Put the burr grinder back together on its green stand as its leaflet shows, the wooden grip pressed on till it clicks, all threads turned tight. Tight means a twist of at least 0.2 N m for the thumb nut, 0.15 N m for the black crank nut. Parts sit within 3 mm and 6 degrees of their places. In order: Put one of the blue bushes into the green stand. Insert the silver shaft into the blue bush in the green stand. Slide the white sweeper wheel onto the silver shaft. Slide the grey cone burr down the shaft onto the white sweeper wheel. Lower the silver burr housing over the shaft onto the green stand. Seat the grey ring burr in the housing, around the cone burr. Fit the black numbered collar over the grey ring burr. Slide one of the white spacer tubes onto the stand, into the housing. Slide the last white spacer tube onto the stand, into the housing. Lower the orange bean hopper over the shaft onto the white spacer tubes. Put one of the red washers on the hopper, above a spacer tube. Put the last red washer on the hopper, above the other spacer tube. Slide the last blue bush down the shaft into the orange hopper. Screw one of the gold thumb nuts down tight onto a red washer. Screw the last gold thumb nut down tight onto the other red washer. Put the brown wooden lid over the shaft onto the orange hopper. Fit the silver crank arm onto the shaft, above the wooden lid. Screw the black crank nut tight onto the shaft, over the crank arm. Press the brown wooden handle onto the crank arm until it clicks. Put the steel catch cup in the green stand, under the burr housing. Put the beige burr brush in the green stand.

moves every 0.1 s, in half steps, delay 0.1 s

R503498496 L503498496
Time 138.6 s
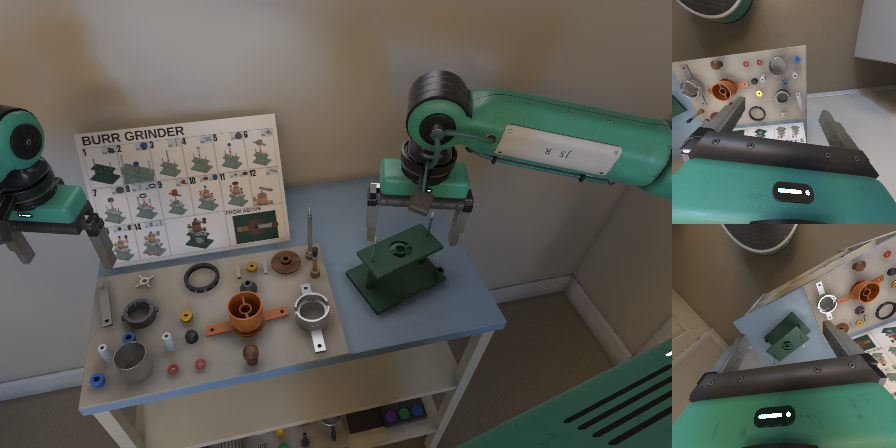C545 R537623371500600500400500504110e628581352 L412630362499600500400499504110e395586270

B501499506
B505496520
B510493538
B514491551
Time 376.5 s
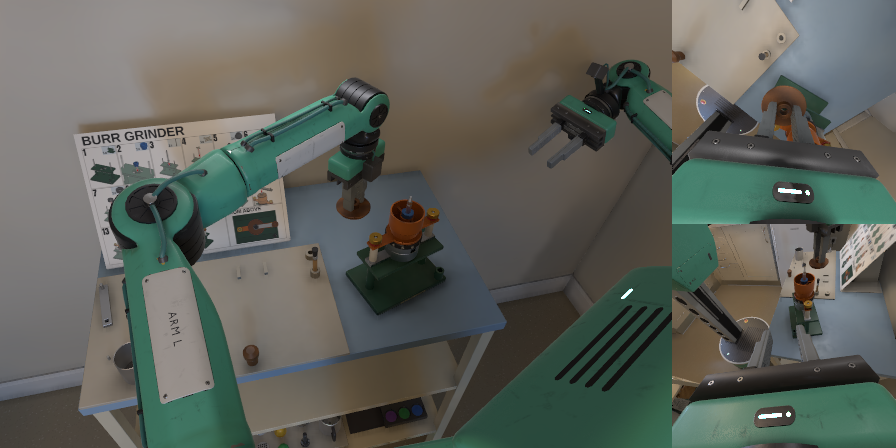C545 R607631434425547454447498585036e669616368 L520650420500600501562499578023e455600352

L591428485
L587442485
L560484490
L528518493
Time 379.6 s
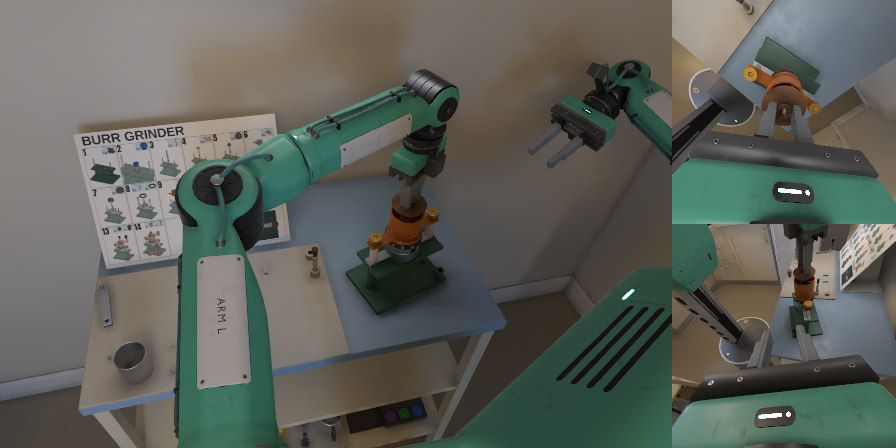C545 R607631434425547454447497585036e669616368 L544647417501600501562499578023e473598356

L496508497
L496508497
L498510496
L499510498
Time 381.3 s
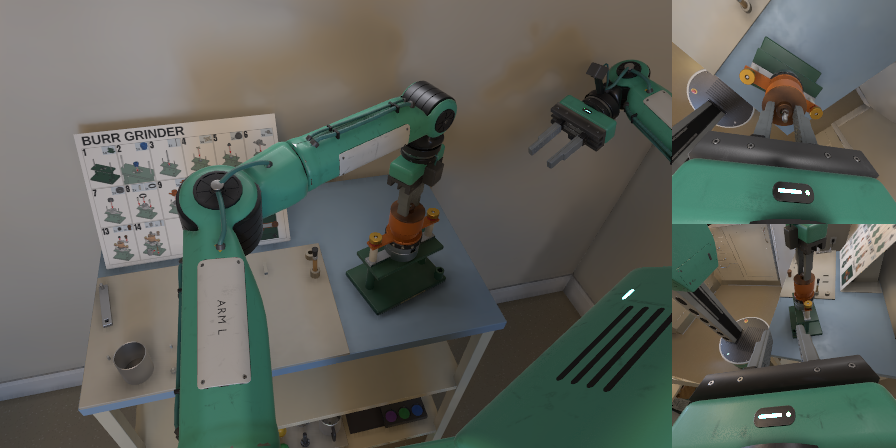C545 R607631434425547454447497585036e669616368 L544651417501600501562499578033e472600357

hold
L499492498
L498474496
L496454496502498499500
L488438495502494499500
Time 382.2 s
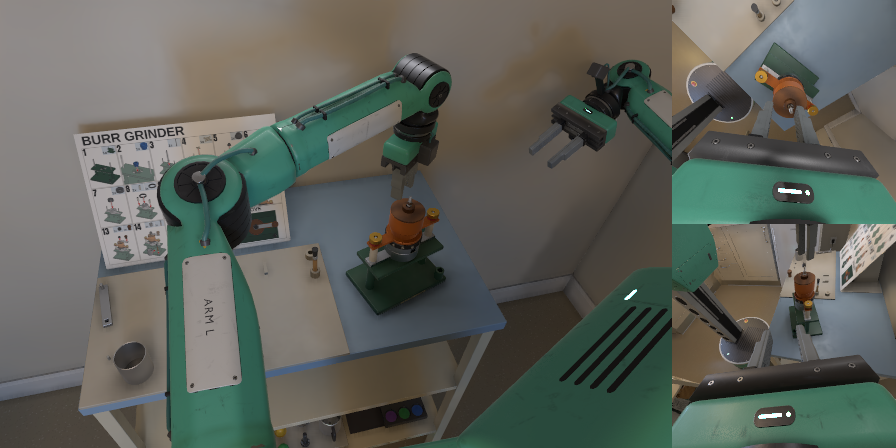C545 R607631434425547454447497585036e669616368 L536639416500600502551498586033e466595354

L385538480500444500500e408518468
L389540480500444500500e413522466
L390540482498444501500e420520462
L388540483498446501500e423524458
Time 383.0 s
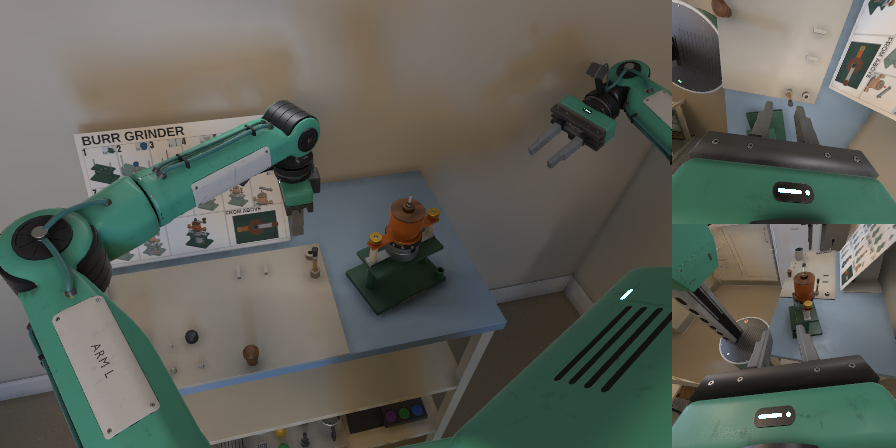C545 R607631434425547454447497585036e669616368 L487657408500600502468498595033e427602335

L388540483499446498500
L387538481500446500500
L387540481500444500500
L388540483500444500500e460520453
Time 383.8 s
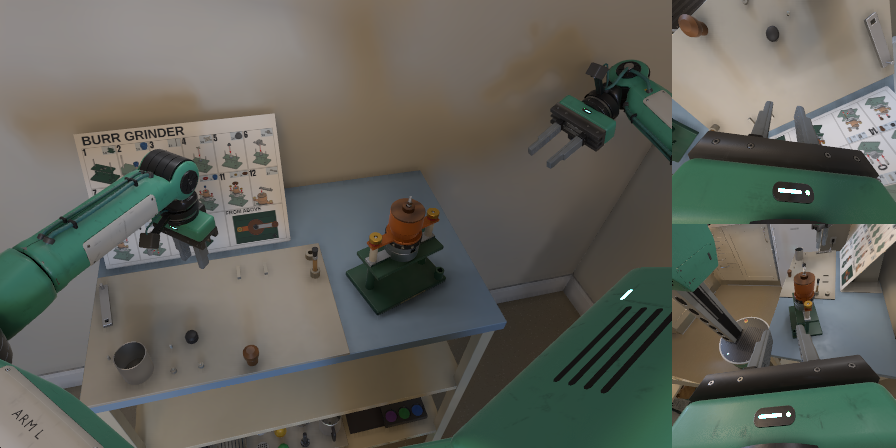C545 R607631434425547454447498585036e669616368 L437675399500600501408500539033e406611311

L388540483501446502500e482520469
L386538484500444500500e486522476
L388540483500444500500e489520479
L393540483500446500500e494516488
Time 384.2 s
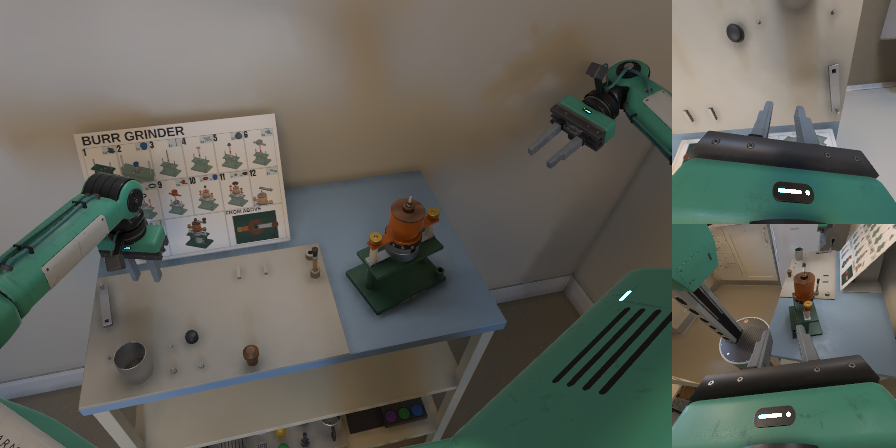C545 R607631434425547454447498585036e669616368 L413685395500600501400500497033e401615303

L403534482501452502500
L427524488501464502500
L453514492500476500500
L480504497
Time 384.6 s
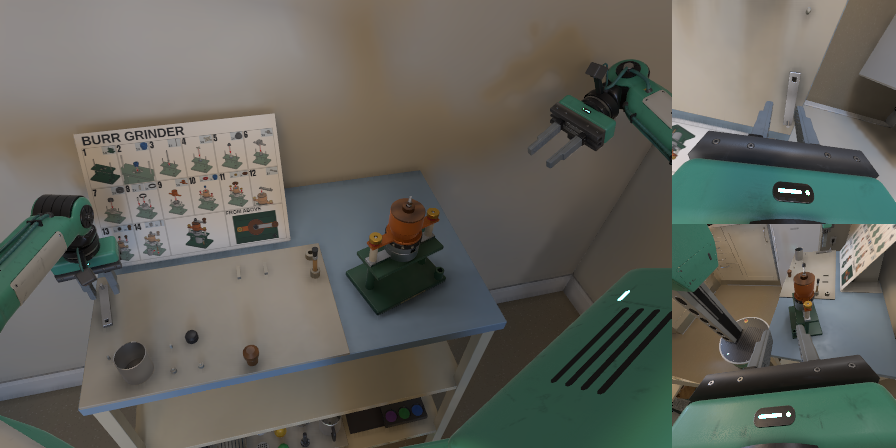C545 R607631434425547454447498585036e669616368 L392693392500600501407500463033e399619300

L496500497501498502500
hold
hold
hold
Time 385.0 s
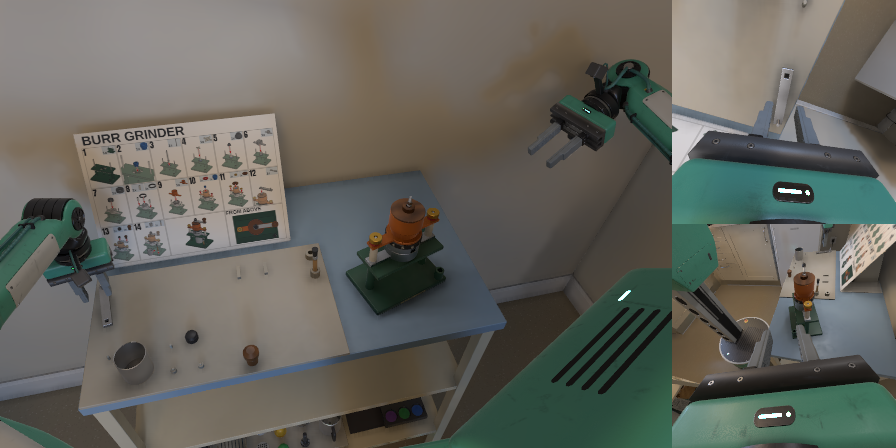C545 R607631434425547454447498585036e669616368 L389693391499600501409500458033e399619300

hold
L504498498
L506498499
hold
hold
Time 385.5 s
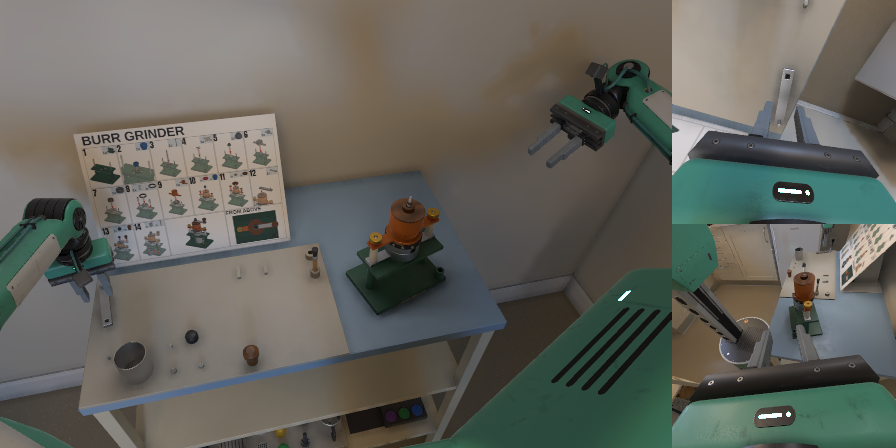C545 R607631434425547454447498585036e669616368 L390693392499600501409500459033e399619300

hold
L501512497
L501528497
L501538497
L501540497
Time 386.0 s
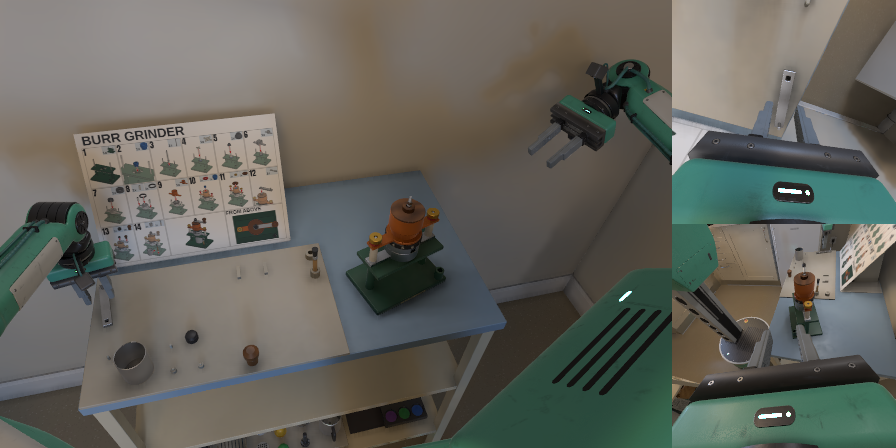C545 R607631434425547454447497585036e669616368 L390697391499600501409500459033e399621300

L501534497
L501520497
L501508497
hold
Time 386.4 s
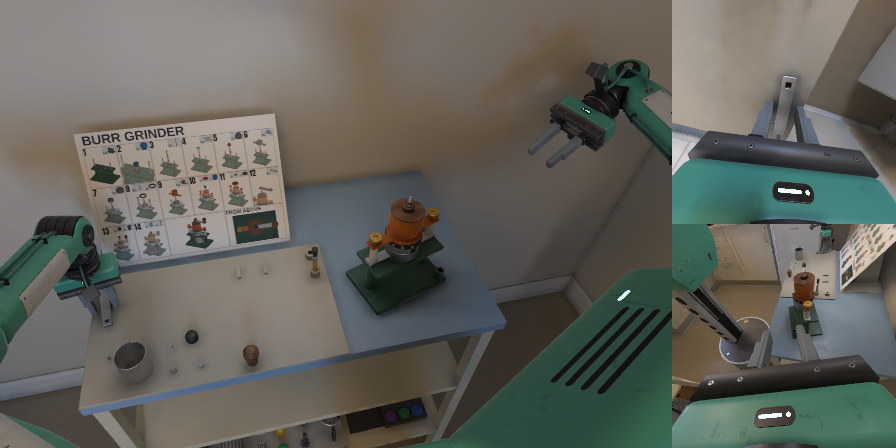C545 R607631434425547454447498585036e669616368 L390704391499600501409500459033e400624301

hold
L502498499500500500468
hold
hold
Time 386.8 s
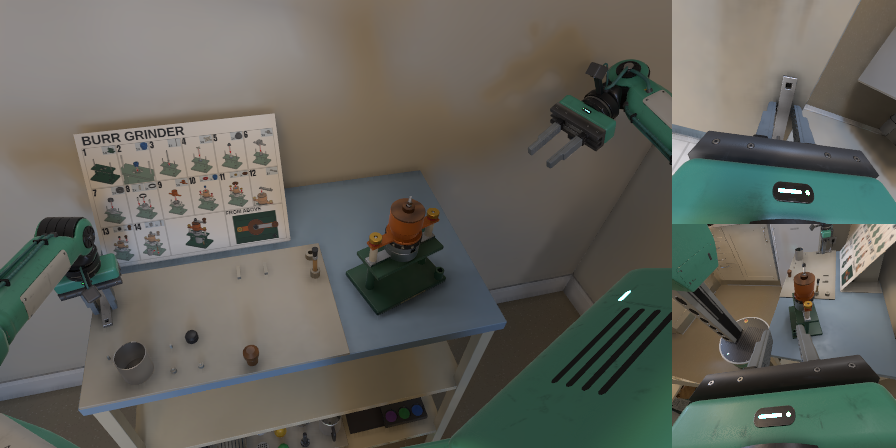C545 R607631434425547454447498585036e669616368 L390705391499600501409500459018e400624301

hold
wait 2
R475506495 L508482498500502500500e503488510
R445514494 L523464502500506500500
R415522492 L554454509500514500500
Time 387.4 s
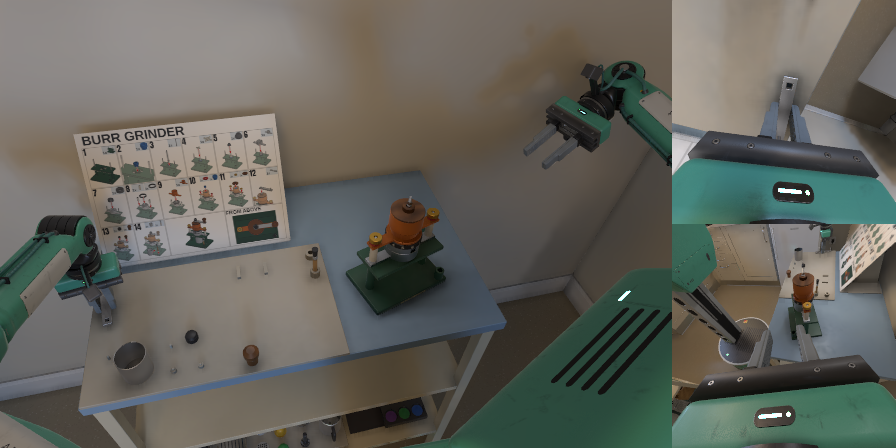C545 R603632433425547454447498585036e669616369 L391702391499600501408500460017e400623301

R394528491500502500500 L582454512500522500500
R387532490 L602454516500526500500
R390530491500502500500e455510525 L612450517500528500500e517480529
R416524493 L614450516500528500500e520474535
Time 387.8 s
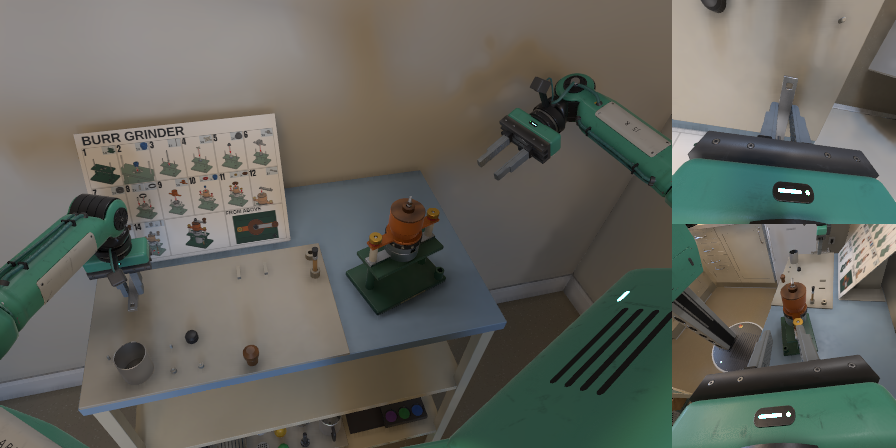C545 R580639432425547454447498585036e663620372 L410693395499600501403499476017e401619303

R444514495 L614450516500528500500e523480542
R473506496 L614448516499528498500e526480543
R492498497 L614448516499528498500
L615452515500528500500
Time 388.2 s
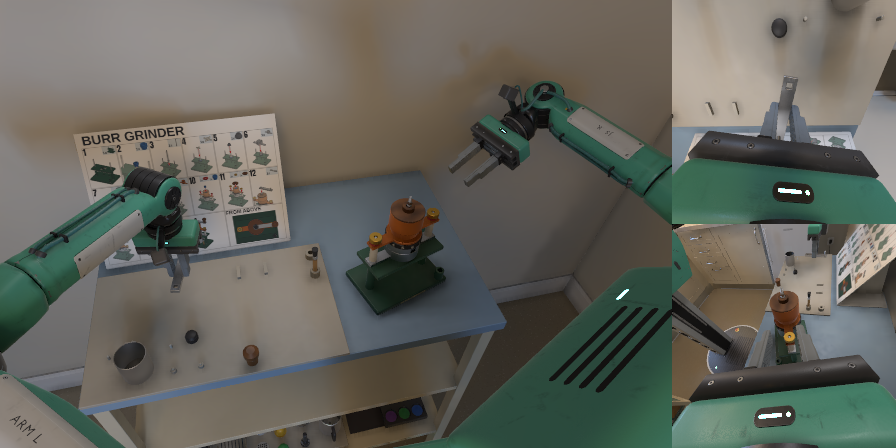C545 R569641431424547455448498585036e658621375 L434682400500600501400500497017e405613310

L614450516500528500500
L614450516500530500500e548474559
L612450517500530500500
L612450517500528500500
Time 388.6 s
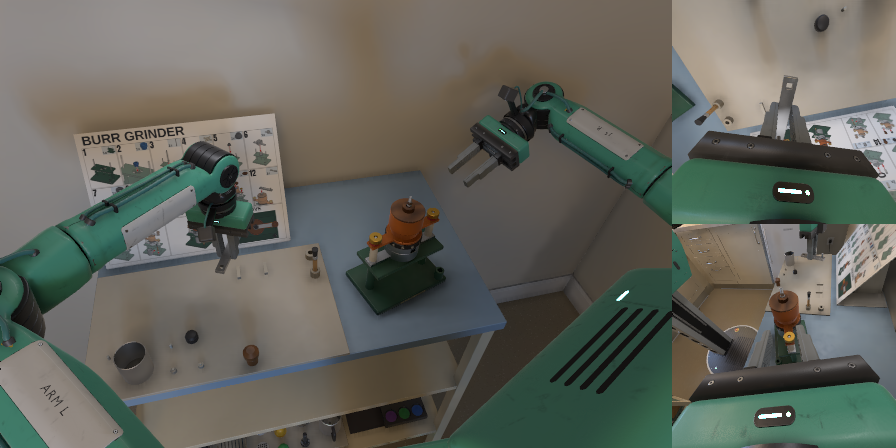C545 R569642431424547455448498585036e657621375 L459672404499600501402499519017e413609321

L614450516502528499500
L612450517502528499500e565476557
L612450517500528500500e571476556
L611450516500528500500e577476555
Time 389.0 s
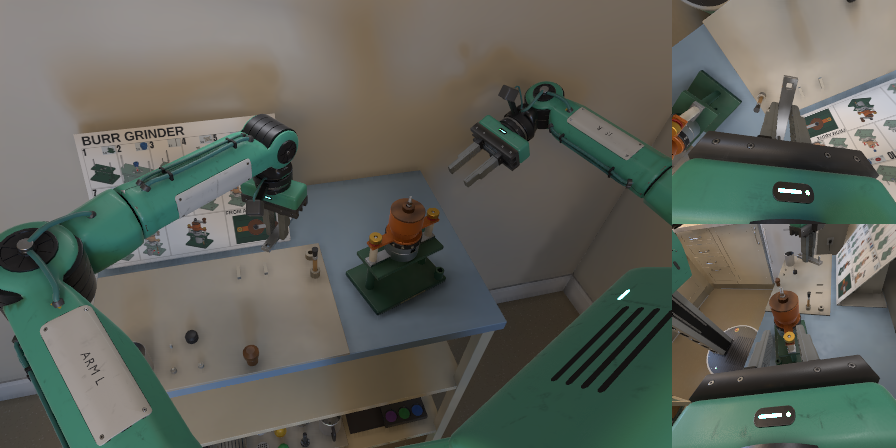C545 R569641431424547455448498585036e658621375 L484661409500600501408499540017e425604333

L611452516500528500500e579480550
L612450517502528499500e585480549
L611452516500528500500e590482544
L609450516500528500500e594482540
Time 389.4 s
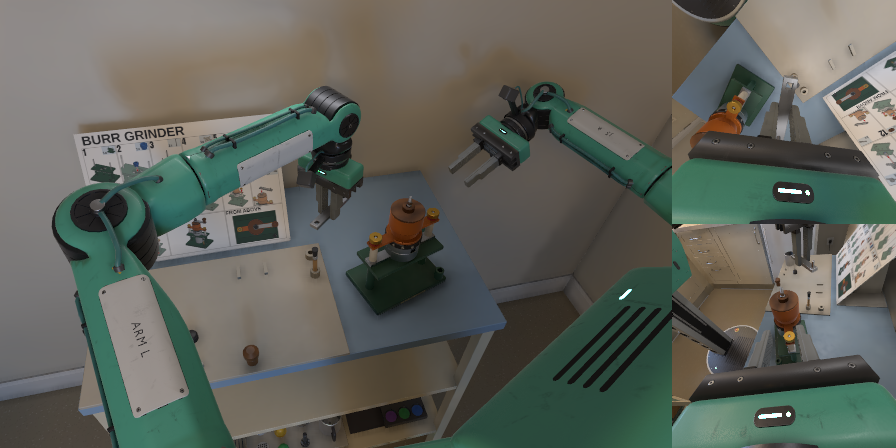C545 R569642431424547455448498585036e658621375 L509651414500600501419499558017e442598345

L609450516502530499500e602480538
L609452516502528499500
L611452516502528499500
L611460516502528499500
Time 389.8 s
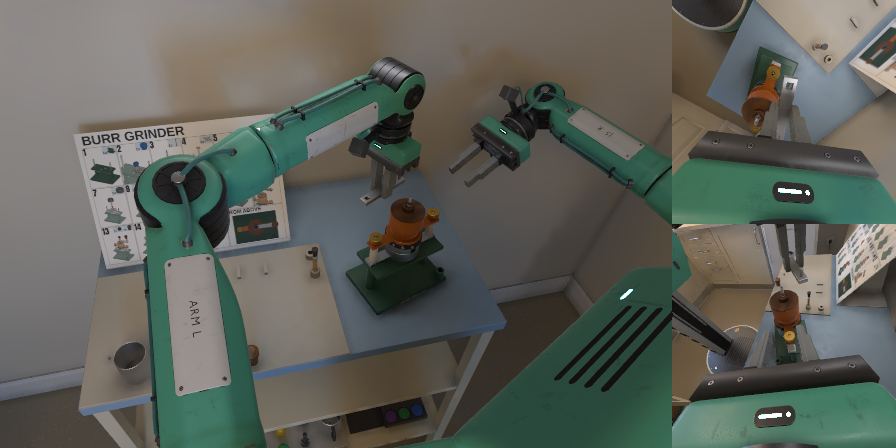C545 R569642431424547455448498585036e658621375 L533641419500600501433500575017e463594353

L604476515500526500500e615496514
R498498496 L570506509502518499500
L530528503502510499500
L504524500
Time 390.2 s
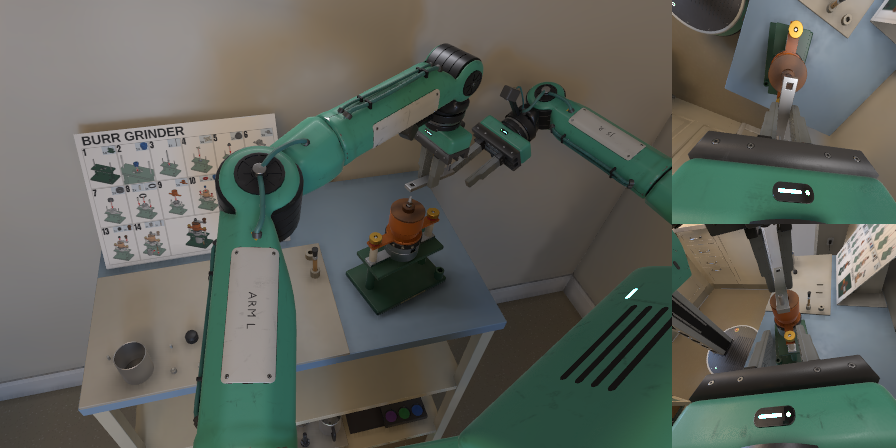C545 R570642431424547455448498585036e658621375 L552639422500600501447499585017e484593357

hold
hold
hold
L498498496
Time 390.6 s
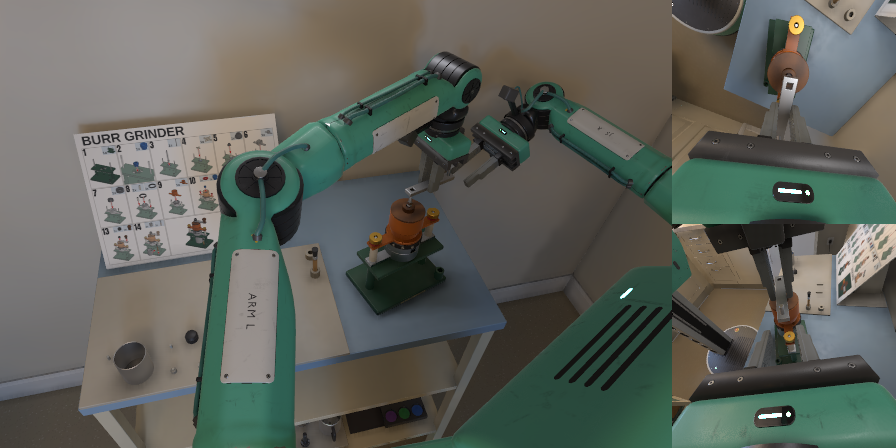C545 R569642431424547455448498585036e658621375 L553641422501600501447500585017e485595357

hold
L494498496
R496496496 L493498495
hold
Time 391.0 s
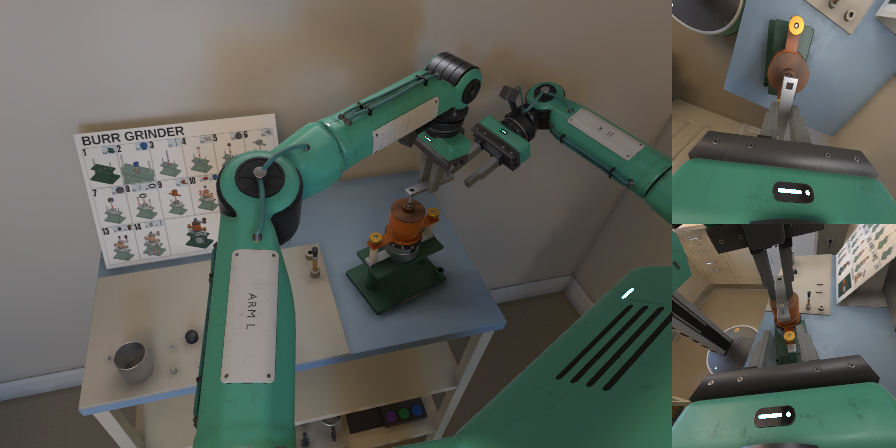C545 R569642431424547455448498585036e658621375 L552641422501600501447500585017e485595357

hold
hold
L499500498
L497504499
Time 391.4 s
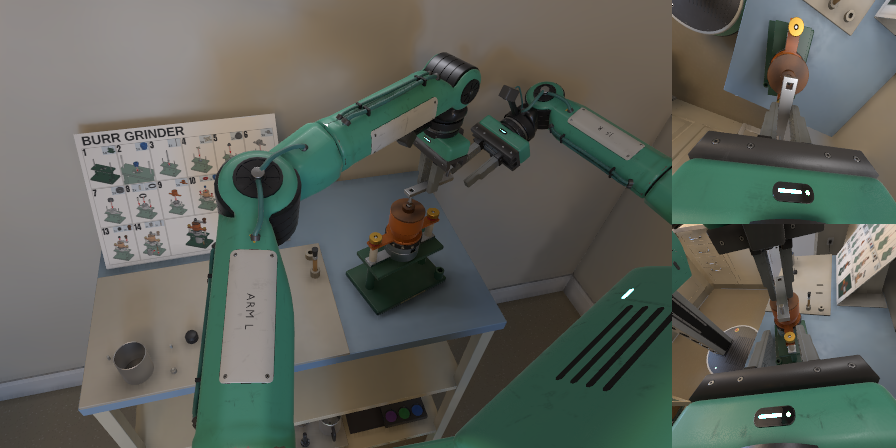C545 R569641431424547455448498585036e658621375 L552641422501600501447500585017e484595357

L497508499
L498508496
L498508496
L498506496
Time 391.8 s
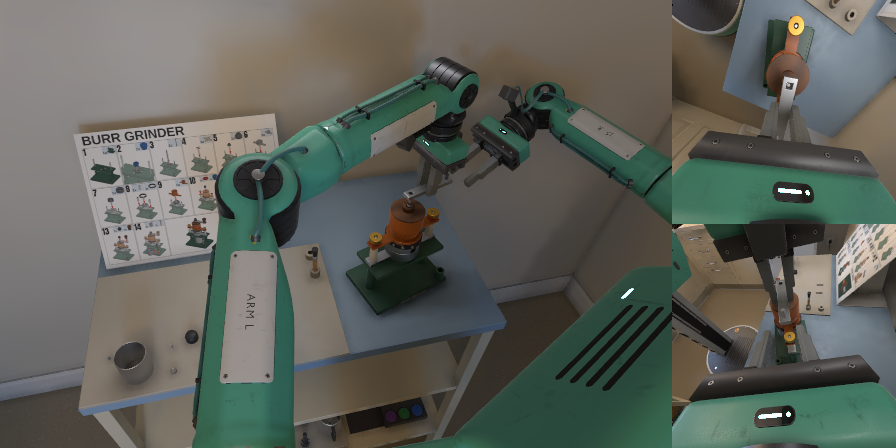C545 R569641431424547455448498585036e658621375 L552644422501600501447500585017e484596358

L498508496
L498508496
L498508496
L498508496
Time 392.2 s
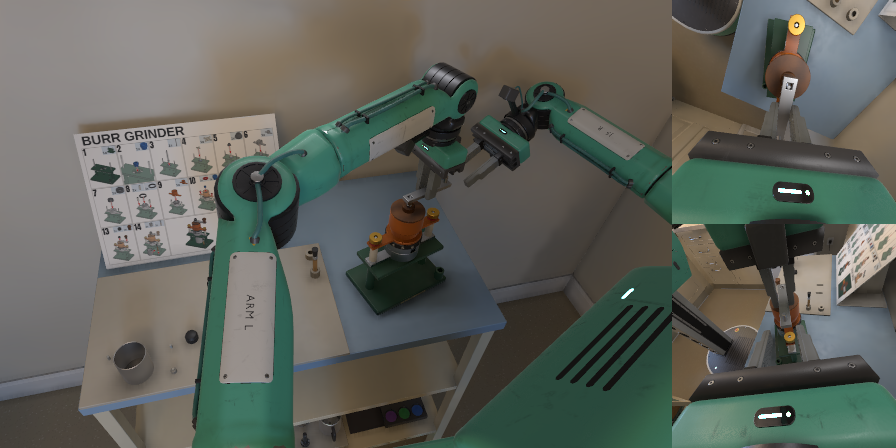C545 R569641431424547455448498585036e658621375 L552646422501600501447499585017e484597358

L498508496
L498508496
L498506496
hold
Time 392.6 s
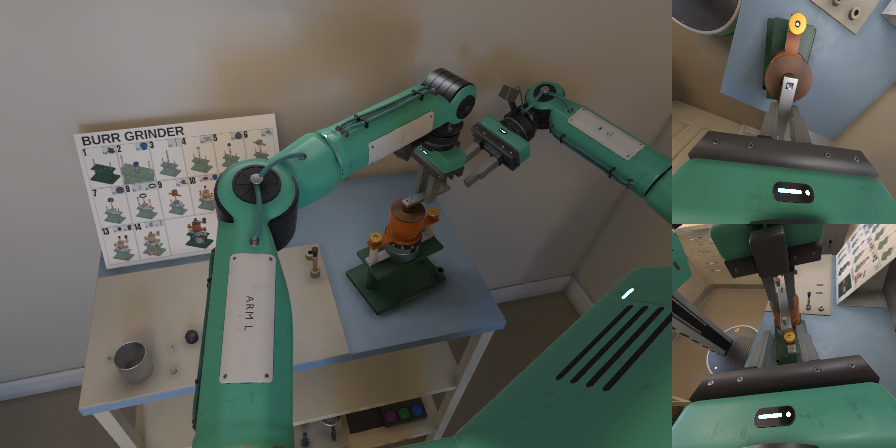C545 R569641431424547455448498585036e658621375 L552648422501600501447500585017e483598358

hold
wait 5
R485504492
R472512485
R467514483
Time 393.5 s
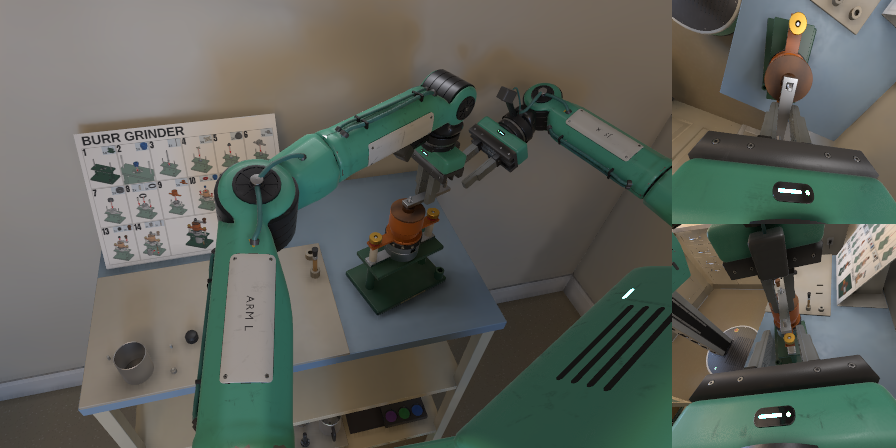C545 R567642430424547455448498585036e657621375 L552649422501600501447500585017e483599358

R469512482
R474510484
R482508487
R489504492
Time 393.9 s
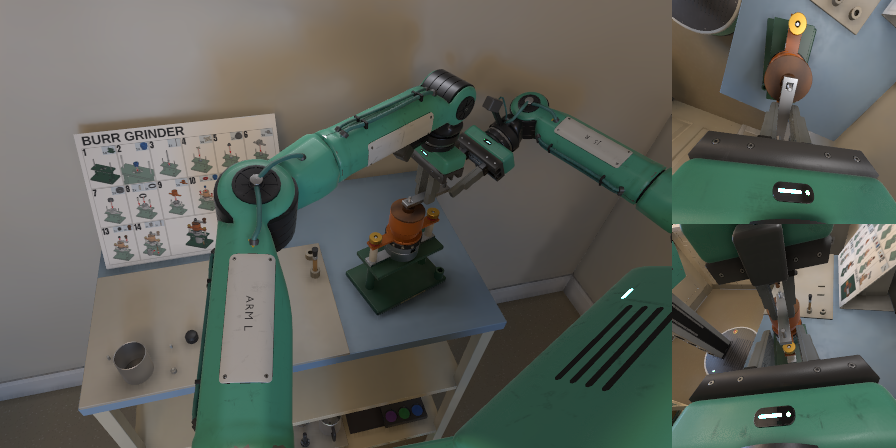C545 R561645427424547455448498585036e657623375 L552649422501600501447500585017e483599358

hold
hold
R498498496500500500464
hold
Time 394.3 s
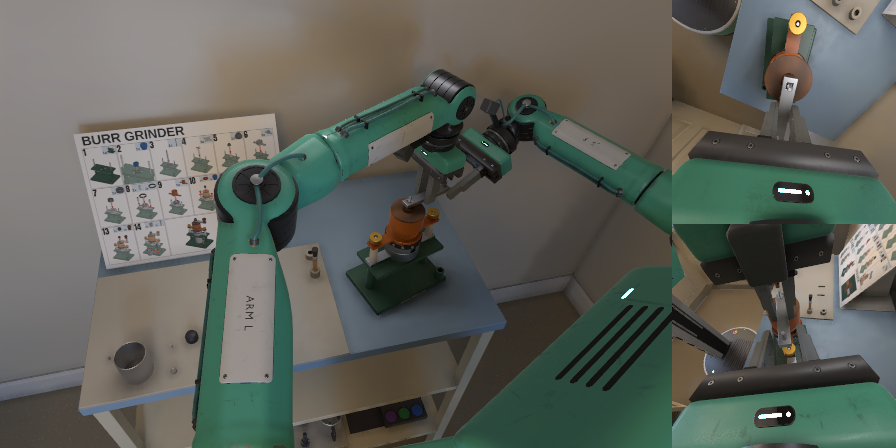C545 R561646427424547455448498585036e656623375 L552649422501600501447500585017e483599358

hold
hold
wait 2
L499498498502498499511
hold
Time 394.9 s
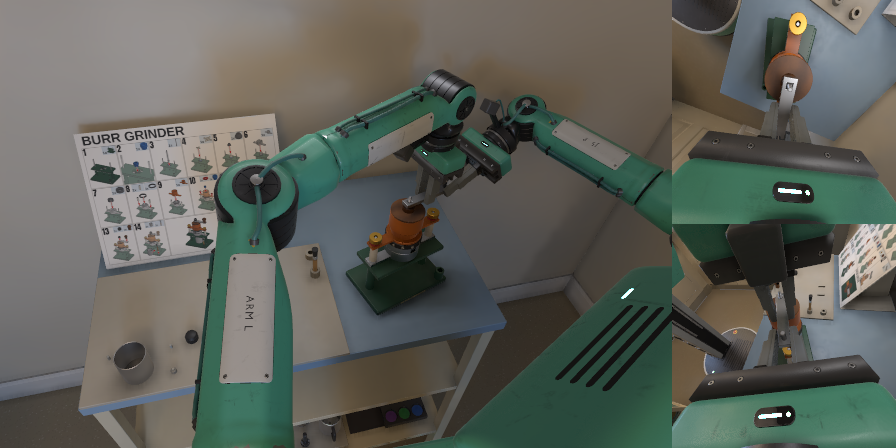C545 R561646427424547455448498585017e656623375 L552649422501600501448500585017e483599358

L498498496500500500500
hold
L498486496
L498468496
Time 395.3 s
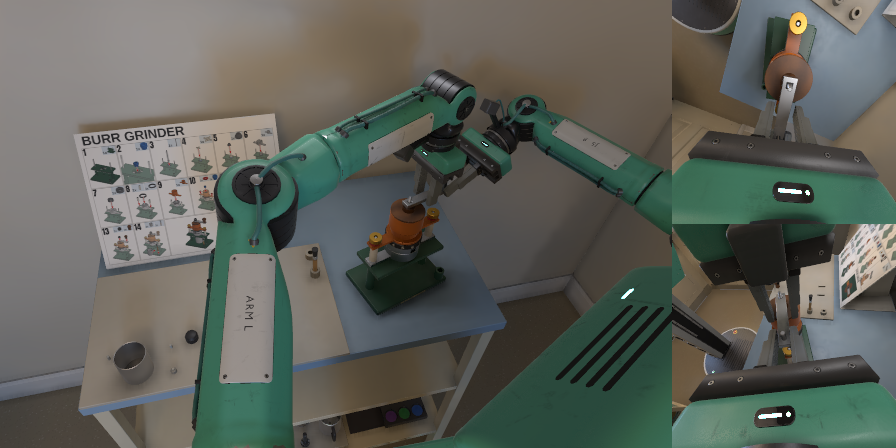C545 R561646427424547455448498585017e656623375 L552648422501600501447499585028e483599358

L496450496e511474495
L492438493500498500500
L467452483500492500512
L428492469500482500500
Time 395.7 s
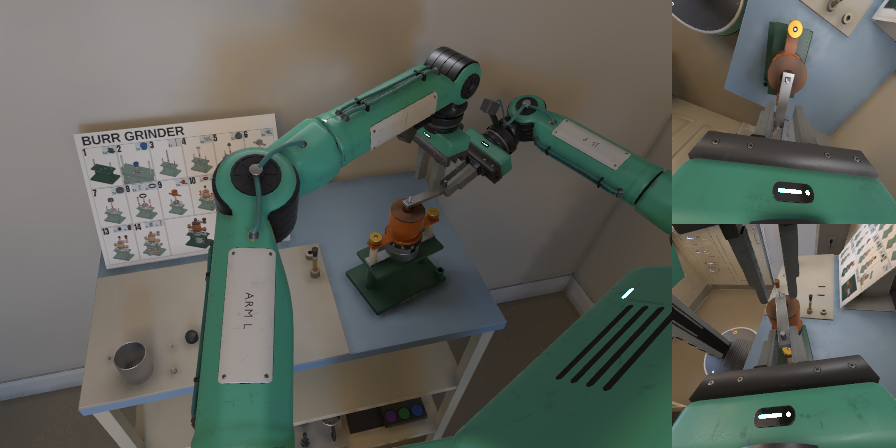C545 R561646427424547455448498585017e656623375 L551638421500600501446499584028e484593357

L400526461500476500500e391506484
L393546458500474500500e388514478
L400550457500474500500e395522475
L402552458500476500500e400526470
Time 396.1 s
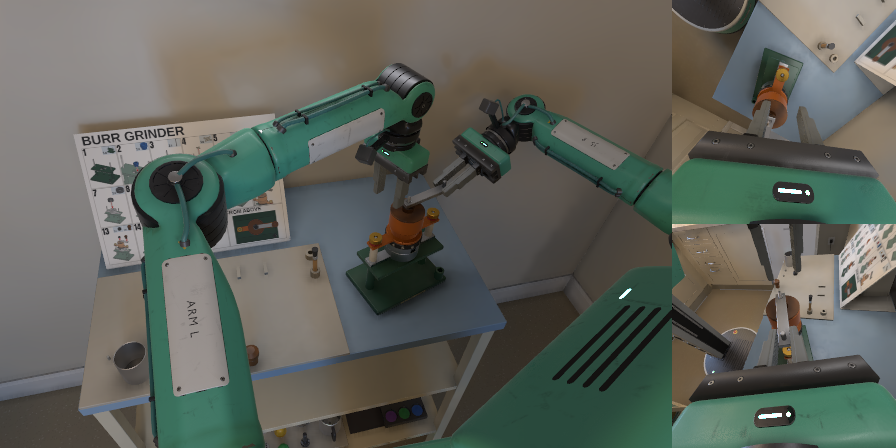C545 R560646427424547455448498585017e656623375 L530644413500600502432499573040e462593353

L400552458499476498500e404526466
L400554458497476499500e411528462
L398554458498476501500e416528458
L401550460500476500500e420526453
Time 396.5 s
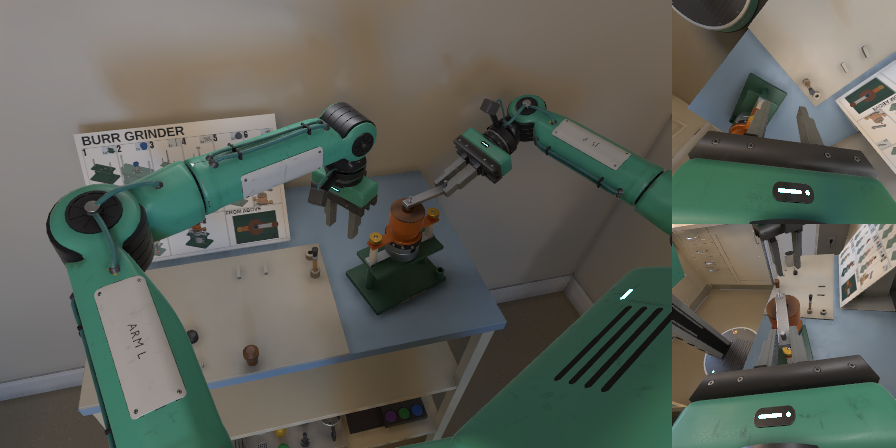C545 R561646427424547455448498585017e657623375 L509656404500600502420499559040e440598344

L402550458500474500500
L400552458500474500500
L400552458497476499500
L403550459497476499500e439526441
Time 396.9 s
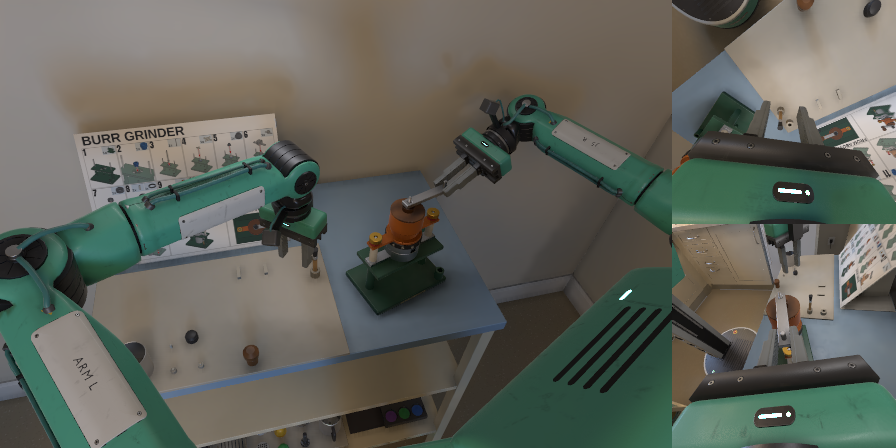C545 R561646427424547455448498585017e656623375 L488668395500600502410499543040e422604331

L403552459500476500500e441524436
L403550459500476500500e443528432
L403552459500476500500e450524433
L400554458500474500500
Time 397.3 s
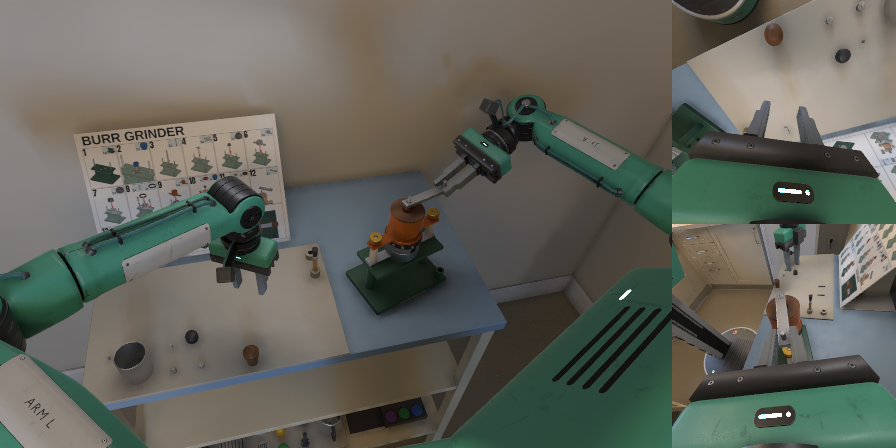C545 R561646427424547455448498585017e656623375 L466679386500600502403500525040e409610316

L404550461500476500500
L404548461498476501500
L418542466498478501500
L440532474500484500500
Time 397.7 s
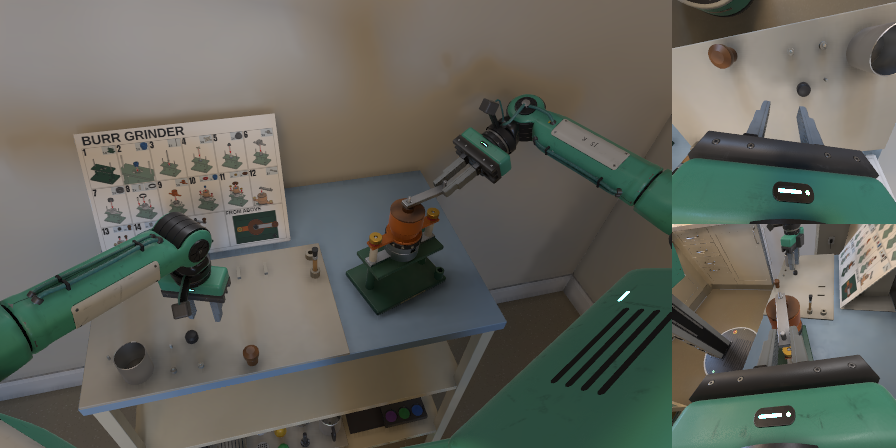C545 R560646427424547455448498585017e656623375 L445691377500600501400500507040e400616300

L466518486501492502500
L487506493
hold
hold
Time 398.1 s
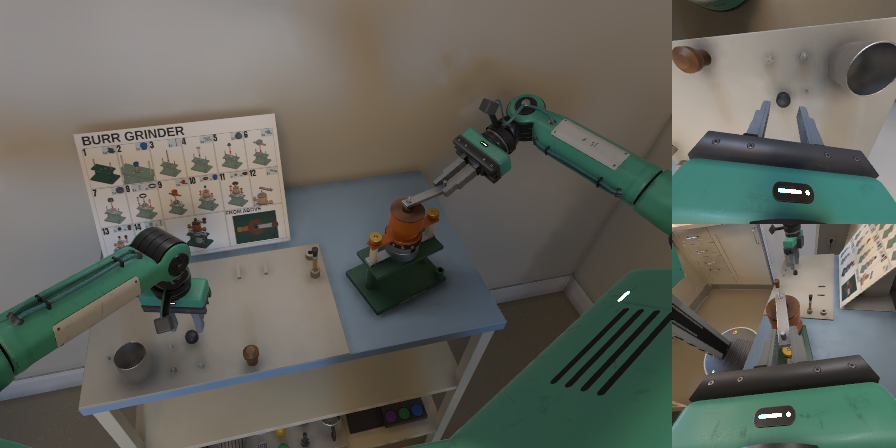C545 R560646427424547455448498585017e656623375 L439695375500600501400500502040e397618294

hold
hold
L504496498
L504496500
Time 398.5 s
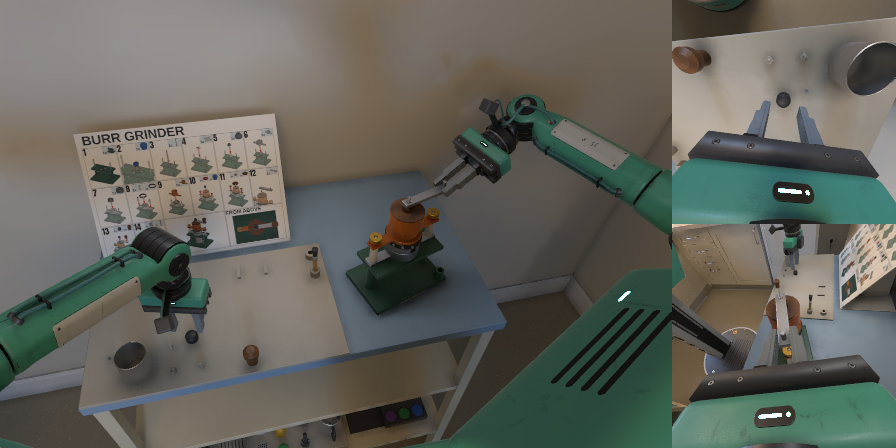C545 R560646427424547455448498585017e656623375 L439694375500600501400500502040e397618294

hold
hold
hold
L499522498e502504508
L499544498e503512514
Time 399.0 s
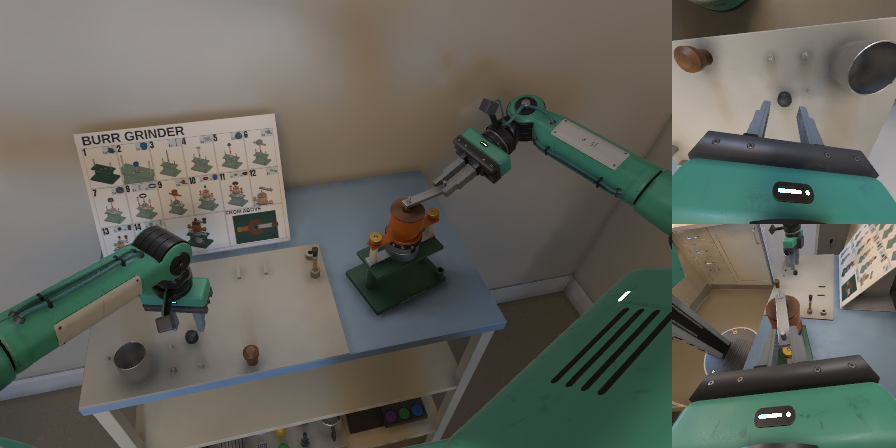C545 R560646427424547455448498585017e656623375 L439694375500600501400500502040e397618294

L501544497e504514516
L501532497e505510513
L500516500
hold
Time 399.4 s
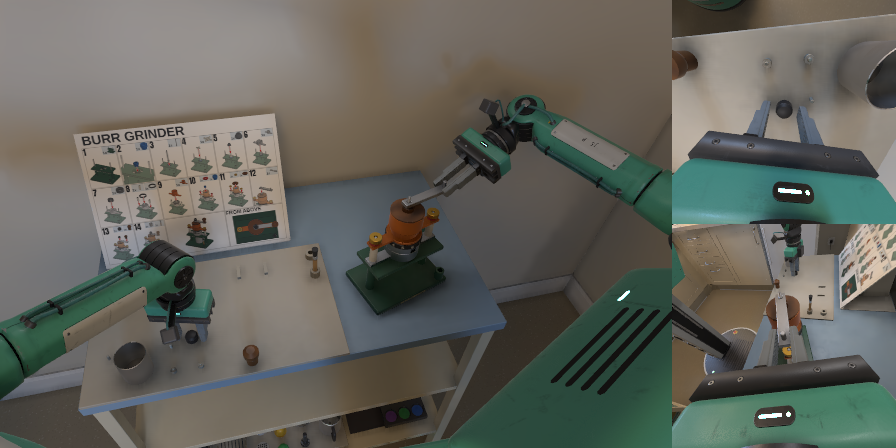C545 R560646427424547455448498585017e656623375 L439703375500600501400500502040e398620296

hold
L501498497500500500460
hold
hold
